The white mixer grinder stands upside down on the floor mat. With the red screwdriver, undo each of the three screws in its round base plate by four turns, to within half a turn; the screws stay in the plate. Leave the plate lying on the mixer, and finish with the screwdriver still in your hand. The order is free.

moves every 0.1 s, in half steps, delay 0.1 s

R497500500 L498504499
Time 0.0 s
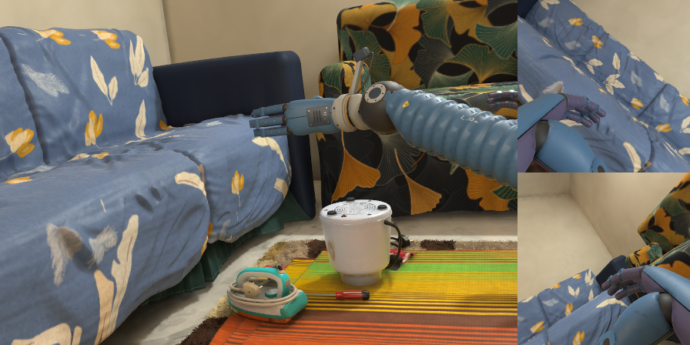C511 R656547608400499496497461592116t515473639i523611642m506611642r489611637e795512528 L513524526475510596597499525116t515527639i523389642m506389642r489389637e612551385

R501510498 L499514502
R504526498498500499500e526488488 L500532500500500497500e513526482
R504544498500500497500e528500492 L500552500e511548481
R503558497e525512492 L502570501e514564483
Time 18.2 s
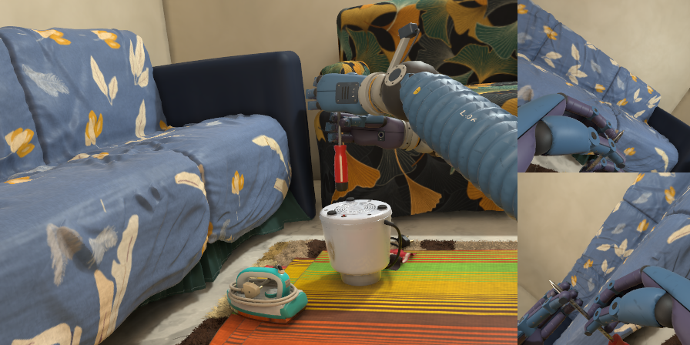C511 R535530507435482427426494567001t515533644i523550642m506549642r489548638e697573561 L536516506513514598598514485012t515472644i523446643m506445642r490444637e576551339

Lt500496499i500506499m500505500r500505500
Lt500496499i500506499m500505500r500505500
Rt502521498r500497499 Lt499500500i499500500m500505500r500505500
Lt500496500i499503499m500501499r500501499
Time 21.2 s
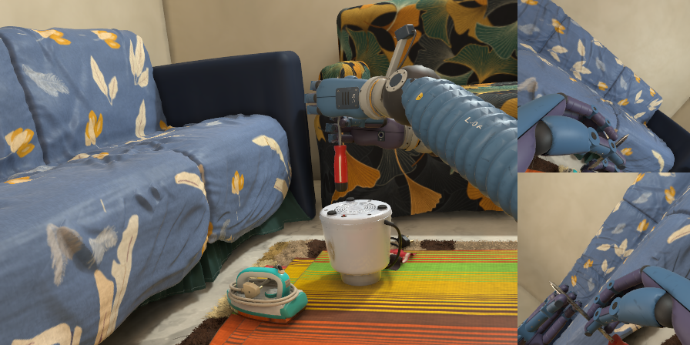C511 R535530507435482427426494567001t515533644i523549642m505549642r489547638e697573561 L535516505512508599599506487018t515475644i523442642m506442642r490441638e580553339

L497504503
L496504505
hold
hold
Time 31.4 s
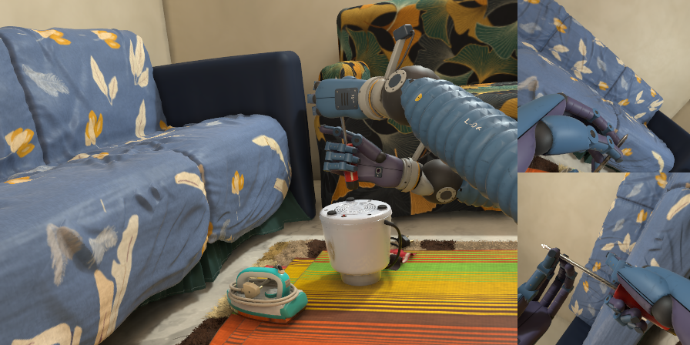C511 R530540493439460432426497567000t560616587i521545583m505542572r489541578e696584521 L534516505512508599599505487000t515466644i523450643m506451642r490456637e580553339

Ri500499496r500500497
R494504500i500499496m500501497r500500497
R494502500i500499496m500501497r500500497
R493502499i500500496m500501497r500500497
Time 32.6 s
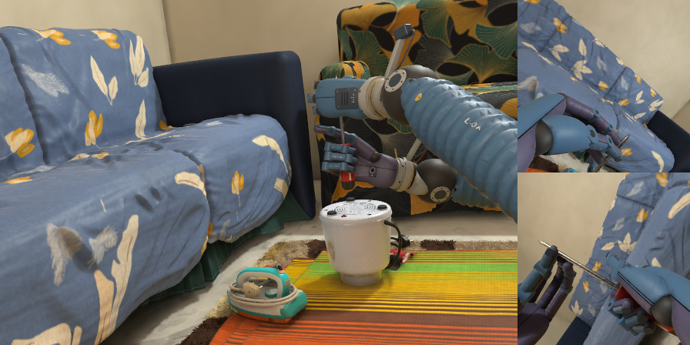C511 R527539493439460432426498567000t560616587i522541570m506539564r489539567e693584521 L534516505512508599599505487000t514465644i523450643m506451642r490457637e580553339

R494502500i500501497r500501497
R493502499i500501497m500501497
R493502499i500501497r499501497
R494500500i500501497m500501497
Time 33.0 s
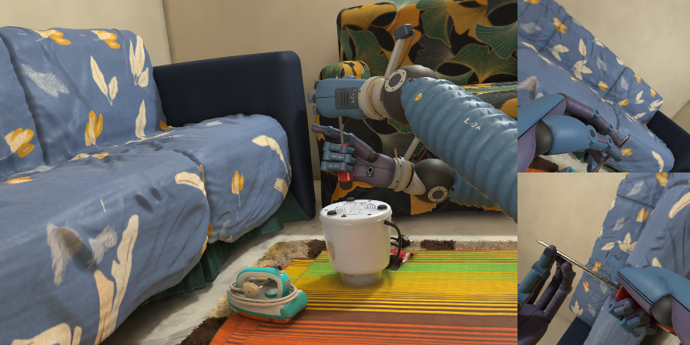C511 R526539493439460432426498567000t560616587i522540568m505539562r489538565e692584521 L534516505512507599599505487000t514465644i523451643m506451642r490457637e580553339

R494500500i500501497r500501497
R494502500i500501497m500502497r500501497
R493504499i500501497m500502497r500501497 Lt503484497i498511495m500507497
R493504499i500501497r500501497 Lt503483497
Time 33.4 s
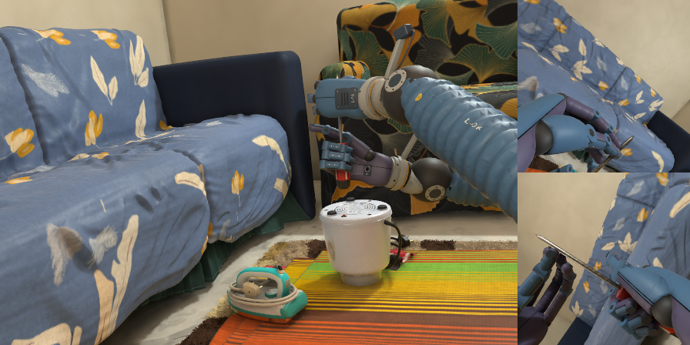C511 R525538493439459432426498567000t560616587i522539565m505538560r489537563e691584521 L534516505512508599599506487000t513460644i523454642m506451642r490457637e580553339

Ri500501497m500502497r500501497 Lt503483497i497511495m500507497
Ri501501497m500502497 Lt503482497m500507498
Rm500502497r500501497
R499504502500500500500i500501497m500502497 L499504502m500507497
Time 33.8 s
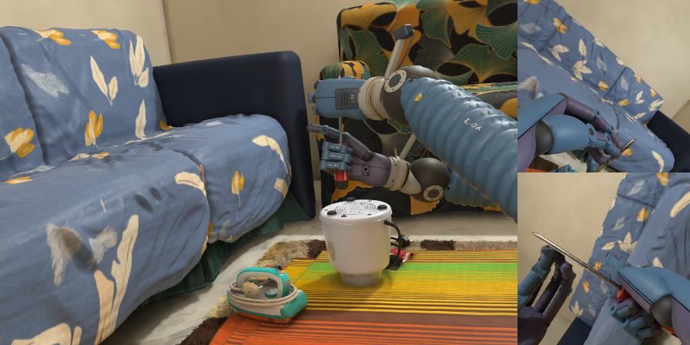C511 R524538493439460432426498567000t560616587i522538562m505537558r489536560e690584521 L534516505512508599599506487000t514460643i523455642m506453642r490457637e580553339

Rm500502497r500501497 L498502493t502488499i498505497m500502498r500496500
R499504502i500501497m500502497 L497502482t501509501i501490500m499490500r500485501
Rr500501497 L494500461t500527501i501476502m500476501r500473501
Rm500502498 L491500440t500531500i501478501m499479501r500479500
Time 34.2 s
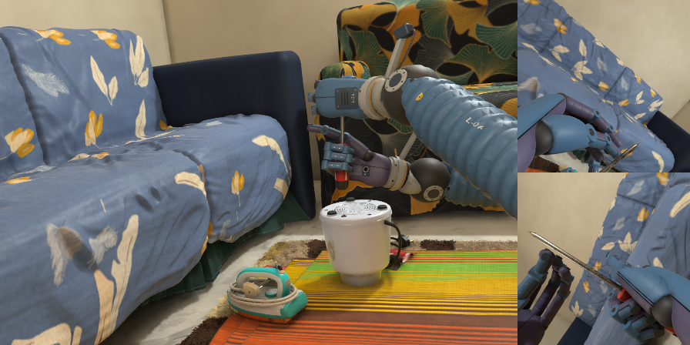C511 R525538493439459432426498567000t560616587i522537559m505536555r489535558e690584521 L534515503512508599599506487000t514461644i523452642m506450642r489451637e580552337

L496500431500496500500i500482500m500484500r500488500e532464420
Rm500502499r499501498 L500502432500492500500i499492499m500494499r500493500e547476427
L504504419500488500500t501502500i499497499
L505504399500484500500i499500500
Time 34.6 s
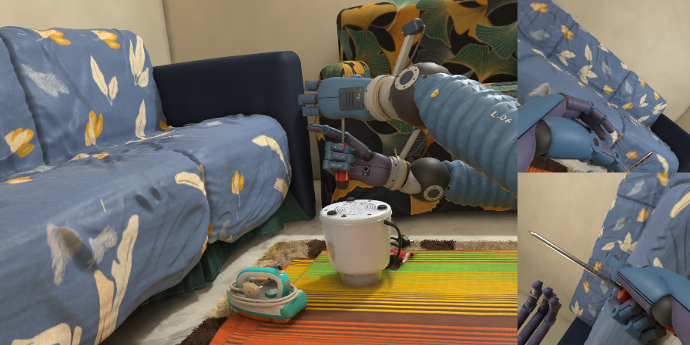C511 R525538493439459432426498567000t560616587i522536559m505536554r489534556e690584521 L533515489509508599599506490049t514491644i524426642m506427642r489428637e585547324

R503500515509500502500r500501498 L507502387500480500500
R508500536520502504500 L508504386500480500500e621468408
R515500560533502507500 L508504389500480500500e619458410
R519500577545502509500i500501501m500501501r500501501 L509502392500480500500e624458419
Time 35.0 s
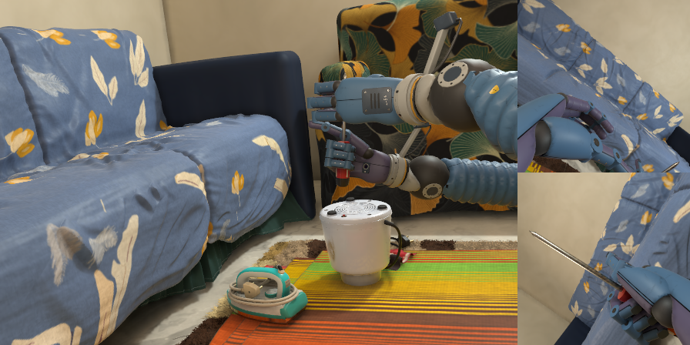C511 R526538496439463429427492567000t560616587i522536558m505536554r488534554e691583527 L534515466496508600600506503050t515491644i523426642m506426642r489425637e604543308

R522500588549502510500i500501500 L507504393501480498500e635462431
R524498589551502512500 L506504395503482500500e644464442
R523496590552500510500 L506504392502482501500e654464453
R523498593553502511500i500502498m500503498r500501496 L507504387500480500500e664464462
